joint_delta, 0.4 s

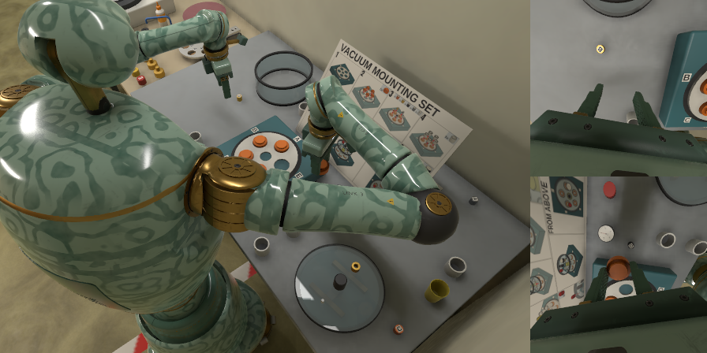R joints 75 75 -64 137 -133 120 117, 348 -306 146, 0 -1 -100, -99 13 -1, 39. L joints 82 18 -71 85 116 -126 62, 532 76 116, 1 0 -100, -69 -72 0, 54. Torso joints 296. Base. Camera -178 -450 842, 51 29 -81, 43 -90 -6

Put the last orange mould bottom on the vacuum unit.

R508291454475404565627490 L500500500501500500501500 B500500500
